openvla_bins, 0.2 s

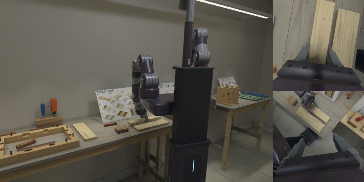R 334 -40 1560, -43 88 19, 14 -14 98, 94. L 73 244 1625, 37 83 42, 55 17 -82, 57. Base. Camera 1414, 2 -98 -20

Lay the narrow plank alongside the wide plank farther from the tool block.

128 128 128 128 128 128 255 129 130 128 128 128 128 129 128 128 128
